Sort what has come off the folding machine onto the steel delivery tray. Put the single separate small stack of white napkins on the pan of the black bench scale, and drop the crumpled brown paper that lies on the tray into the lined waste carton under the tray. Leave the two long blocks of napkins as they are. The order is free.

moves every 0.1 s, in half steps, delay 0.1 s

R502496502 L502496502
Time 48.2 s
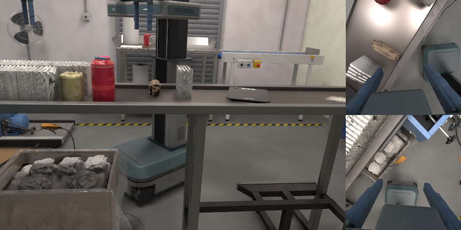C519 R332511597500600501435500576080e346448617 L467511562500600499435501576080e470448587

R500496518498500502500 L509496504500494502500
R497496540495502503500 L521496507497488503500
R493496568492502507500 L536496512497478503500
R491494590492502510500 L548496514495470503500
R488494602491504512500 L556496514495466505500
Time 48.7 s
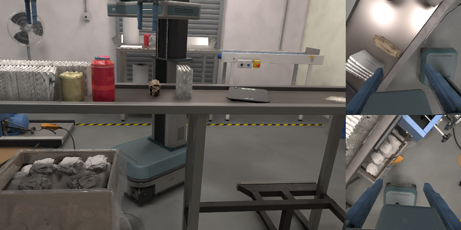C519 R331511607497600497435500576080e348448627 L472511563498600498426500567080e475448589

R488494604491504512500 L559496513493466505500
R488494604492504510500 L557496512493466503500
R490492602490502510500 L556496514493466503500
R490492602489502512500 L559496513493466503500
R490490604491504512500 L561496513493466503500
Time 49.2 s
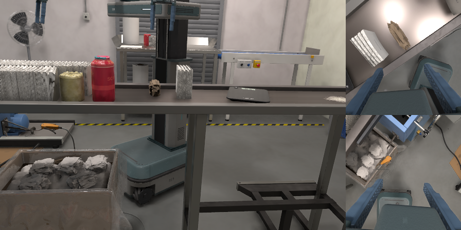C519 R329510634486598488438501578080e354448657 L488510565496599491408500540080e488448596

R488490604491504512500 L559496513491466502500
R488490602492504510500 L559496513492464500500
R489490598494504511500 L555496512494466501500
R489490588494502511500 L551496511494470501500
R491490572494502509500 L543496509494476499500
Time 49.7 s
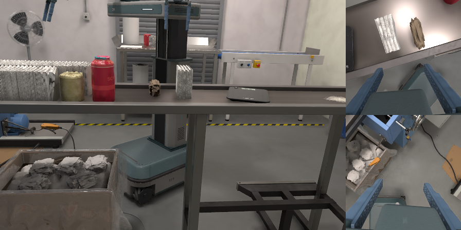C519 R326508661475595481440500580080e360448686 L503510568498599483400499510080e499448603

R494492556496502507500 L531496507496482499500
R497496534 L518496504498490500500
L508498502498496498500
R498498502
L500498502500500500500
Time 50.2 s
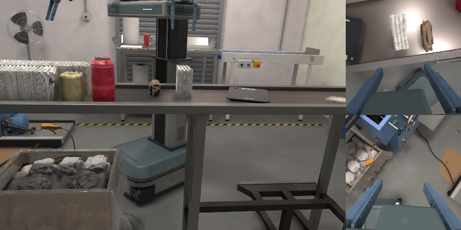C519 R325507671471593479441500581080e364448699 L509509569501598480400500498080e503448606

hold
R502498502
hold
hold
R501498504
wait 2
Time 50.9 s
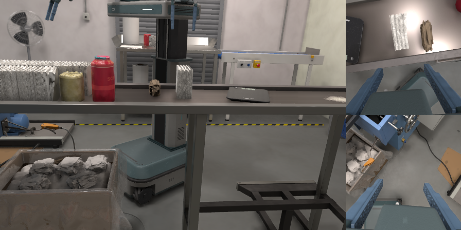C519 R325507671471594479441500581080e364448699 L509510569500598481400500498080e503448606

hold
R500500502 L502500502
R500508502e502510502 L502508502e500510500
R500518502e502522500 L500520502e500522500
R500530500e502532500 L500530502e500532500
R502540500e500538500 L500540502e500538500
R502548502e498544500 L500548500e500544498
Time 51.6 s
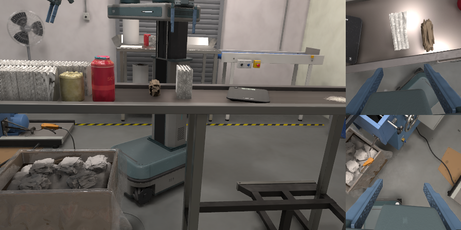C519 R325511671471593479441500581080e364452699 L509514569500598481400500498080e503452606

R500556502e495544497 L500556500e499544494
R500554502e495544497 L500554502e501544496
R500554502e498544500 L500556502e500544498
R502552502e500544500 L502554502e500544500
R500550500e500544500 L502552502e500544500
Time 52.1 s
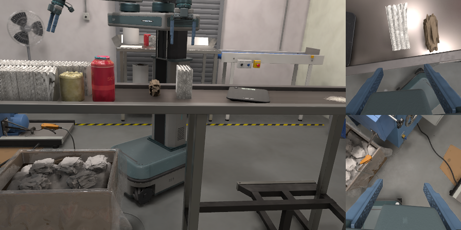C519 R325524671473594480441500581080e363465698 L509526569500598482400500498080e503465605

R500554500e500544500 L500556502e500544500
R500554502e498544500 L500556502e500544498
R502552502e500544502 L500554500e500544500
R502552502e502544502 L502554502e500544500
R500554502e500544500 L500556502e500544500
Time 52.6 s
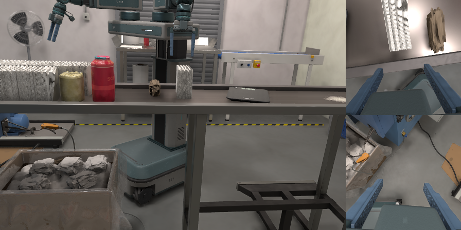C519 R325536671473594480441500581080e363477698 L509539569500598482400500498080e503477605

R500552502e500544500 L500554502e500544500
R500552500e500544500 L500554500e500544500
R500552500e500544500 L502554502e500544500
R500552502e500544500 L500554502e500544500
R502552502e500544502 L500554502e500544500
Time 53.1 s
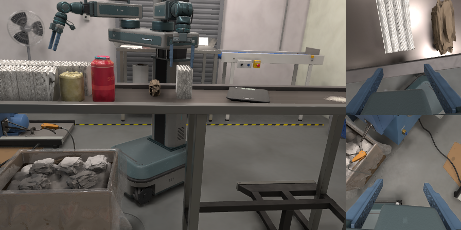C519 R325548671472594480441500581080e363490698 L509551569500598481400500498080e503490605

R502550502e502544502 L500552500e500544500
R500546500e503544503 L502548500e500544502
R500538502e505542505 L500540502e499542504
R500524502498500502500e505528505 L500526502e499528504
R500508502e502512502 Le500512502
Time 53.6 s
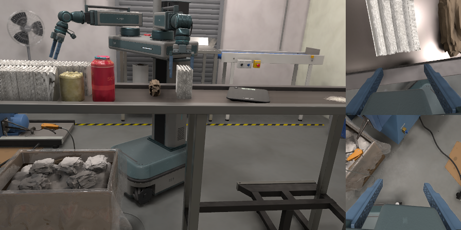C519 R325561671472594479441500581080e364502699 L509563569500598481400500498080e503502606

hold
hold
hold
L502496482496500499500
L503494460492500500500
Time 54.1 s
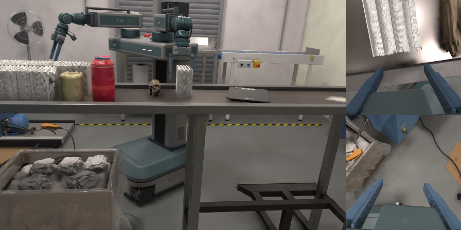C519 R325562671471593479441500581080e364503699 L509565569500598480400500498080e503503606

L505492438486498499500
L506490424484498499500
L506488417482500498500
L505486419482500500500
L505488438485500501500
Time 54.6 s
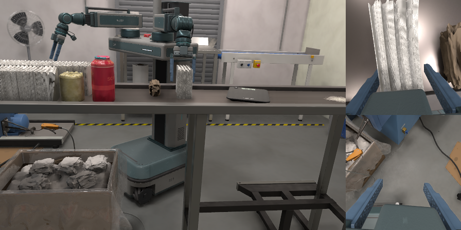C519 R325562671471593479441500581080e364503699 L511563550501595467400500497080e504503596

L503490460490500500500
L502494482
L501496496
hold
L500498502500500500460
L500498502500500500460
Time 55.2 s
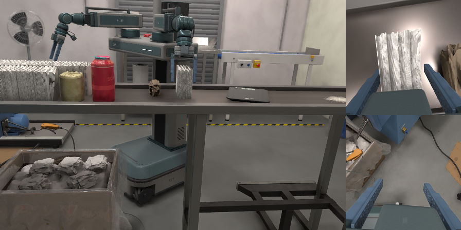C519 R325562671471593479441500581080e364503699 L511561542501592462400500497080e505503590

L500498502500500500460
hold
L502498502500500500464
hold
hold
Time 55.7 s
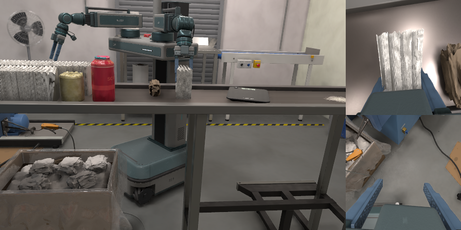C519 R325562671471593479441500581080e364503699 L511561542501593462400500497041e505503590

L500498500498500500492
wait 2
L500498502
hold
L500498502500500500508
hold
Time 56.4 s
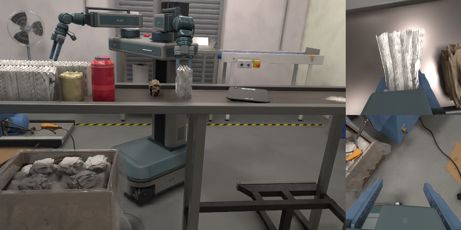C519 R325562671471593479441500581080e364503699 L511561542501592462400500497036e505503591

hold
hold
hold
L500498500500500500506
hold
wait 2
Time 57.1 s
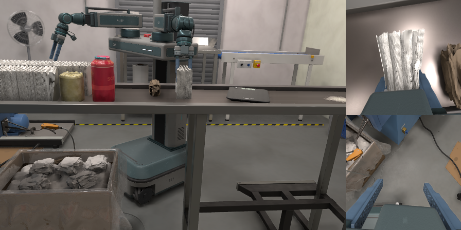C519 R325562671471593479441500581080e364503699 L511561542501592462400500497038e505503590

R500494500 L500492502
R500480500e502482500 L500480502e502482502
R502464502e502466500 L500464502e502466502
R502454502e504458501 L502454502e502458502
R500456502e500458500 L502454502e502458502
R500468502e500470500 L500466502e500470502
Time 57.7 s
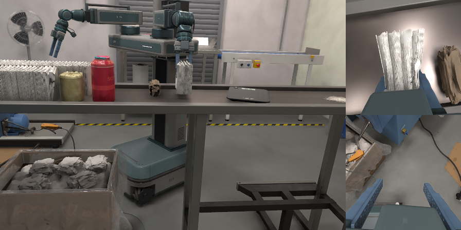C519 R326556671471593479441500581080e364497699 L511555542501592462400500497038e505497590

hold
hold
hold
hold
L527496500500498502500
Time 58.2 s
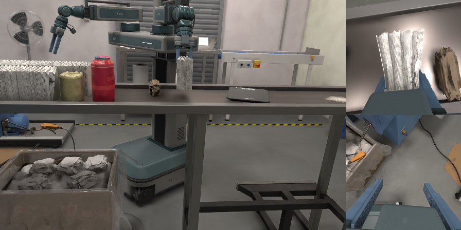C519 R326552671471593479441500581080e364493699 L511551542501592462400500497038e505493590

L554496497500496502500
L580498497500494500500
L599498495500492500500
L608498495500492500500
L610498495500492498500
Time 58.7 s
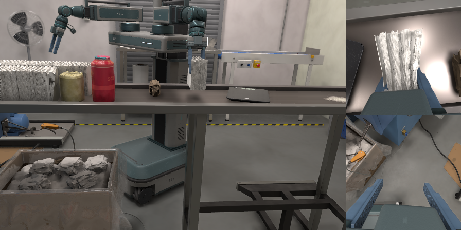C519 R326552671471593479441500581080e364493699 L527551541502592462400499493038e517493588

L608496495500494498500
L608496495498494500500
L610496495500492500500
L607498497500492498500
L597498496500492498500
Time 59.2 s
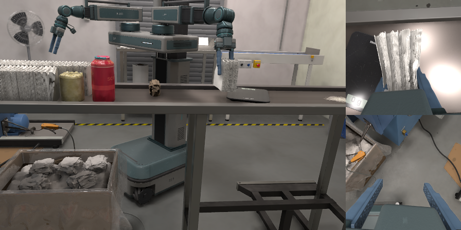C519 R326552671471593479441500581080e364493699 L557551539504592462401499486038e541493584

L587496496
L568496496500496500500
L547496498500496500500
L524496501
hold
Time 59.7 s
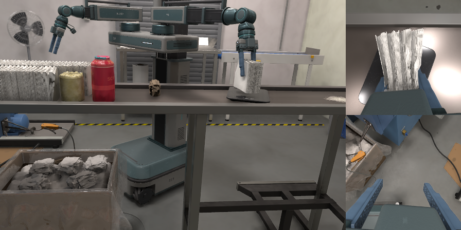C519 R326552671471593479441500581080e364493699 L578551537506592463402499482038e559493581

L500496502
hold
hold
R500508502e500510500 L500506502e500510502
R500522502e500524500 L500520502e500524502
R500530502e500532500 L500528502e500532502
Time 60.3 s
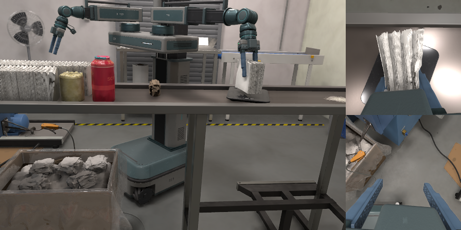C519 R326553671471593479441500581080e364494699 L579553537507592463402500481038e559494581

R500524502e500526500 L498522502e498526502
R500510502e500512500 L498508502e498512500
Re500502500 Le500502500
hold
hold
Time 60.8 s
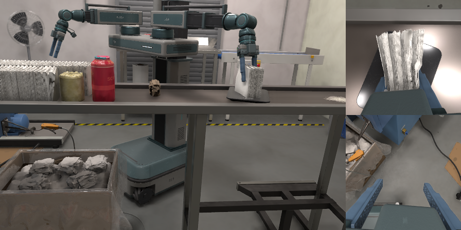C519 R326557671471593479441500581080e364499699 L579557537507592463402500481038e559499581

L500498502500500500540
L500498502500500500540
L500498500500500500540
L500498500498500500540
L500498502498500500540
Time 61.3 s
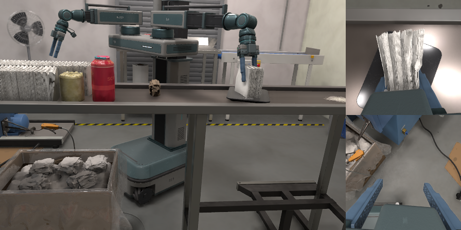C519 R326557671471593479441500581080e364499699 L579557537507593463402500481046e559499580

L500498502500500500527
hold
L500498502
hold
hold
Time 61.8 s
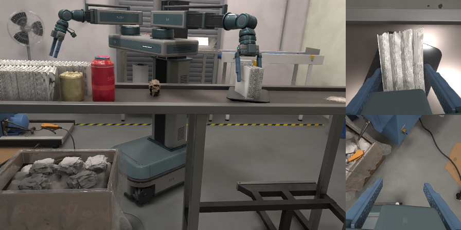C519 R326557671471593479441500581080e364499699 L579557537507593463402500481080e559499580

L494498525
L489498553
L485496581
L479498596
L468498600
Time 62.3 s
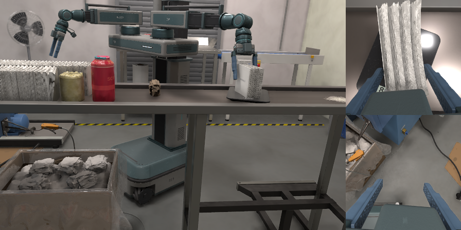C519 R326557671471593479441500581080e364499699 L577557550507592463402500481080e557499590

L457498593
L433498563500502500500
L411498532500504500500
R498500500 L401500503500504498500
L399500482500504500500
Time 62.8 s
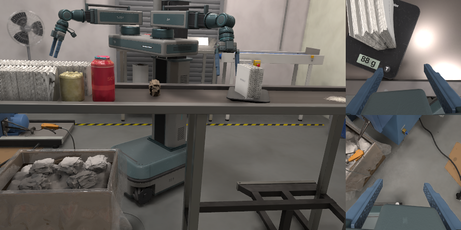C519 R326557671471593479441500581080e364499699 L560557567506592462401500483080e542499609

L397498474500506500500
L398498472500506500500
L399498474
L399498474500504502500
L399498474500506502500
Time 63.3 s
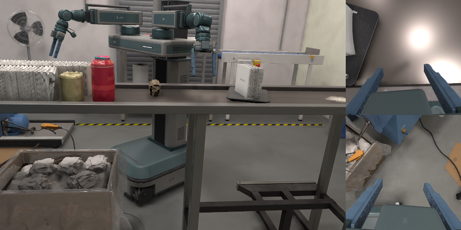C519 R325557671471593479441500581080e364499699 L532557560506592462401501487080e520499606

L400498472500506500500
L400498472500506500500
L399498474
L399498474500504502500
L402498473500506502500
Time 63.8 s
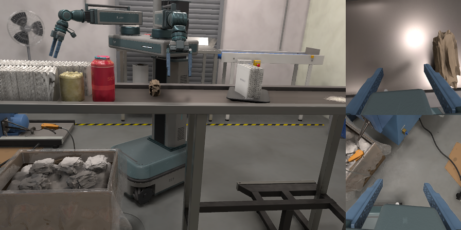C519 R325557671471593479441500581080e364499699 L504557552504593462400501491080e500499601

L409498476
L418498480500504502500
L436498484500504500500
L455498488
L477498495
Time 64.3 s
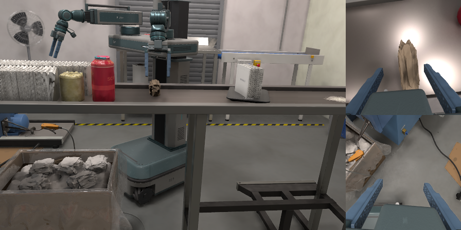C519 R325557671471593479441500581080e364499699 L483557547503593463400501495080e483499595

hold
hold
hold
hold
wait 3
R502502502 L502502500
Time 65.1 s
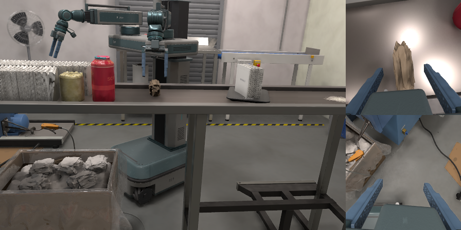C519 R325557671471593479441500581080e364499699 L481557546502593463400501495080e480499595

R502514502e502518500 L502514500e502518500
R500532502e500532498 L500532502e502532498
R500546500e497544497 L500546502e501544496
R500552500e497546495 L500552502e501546494
R500550502e497544497 L500550500e501544494
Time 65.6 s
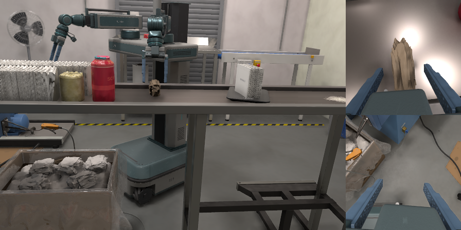C519 R325565671472594479441500581080e364505699 L481565546502593463400500495080e480505594

R500542502e502544500 L500542500e502544500
R502528502e505532503 L502528502e501532504
hold
hold
hold
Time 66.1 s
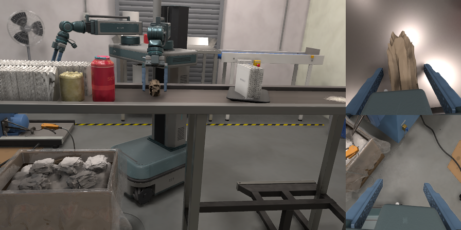C519 R326573671471593479441500581080e364514699 L481573546502593463400501495080e481514595

hold
L500498500500500500460
L500498502500500500460
L500498502500500500460
hold
L500496500500500502460
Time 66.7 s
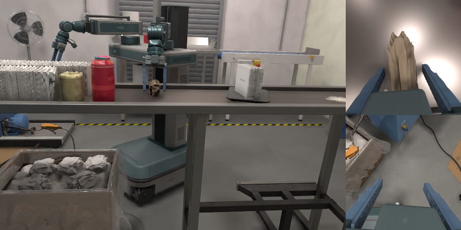C519 R325573671471593479441500581080e364514699 L481572546502593463400501495066e480514595

L500496500500500502460
L502498502500500500490
L502498502500500500490
L500498502500500500490
L500498500500500500490
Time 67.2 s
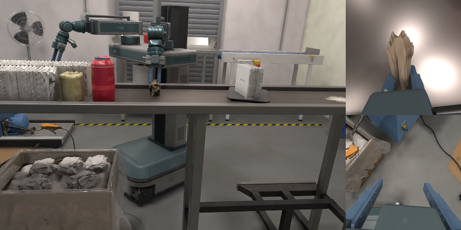C519 R325573671471593479441500581080e364514699 L481572546502593463400500495022e481514595

L500498500500500500490
hold
hold
L500496502500500500495
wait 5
R500494500 L500494502
R500482500e500484500 L500482502e500484502
R500466502e502468500 L502464502e500468502
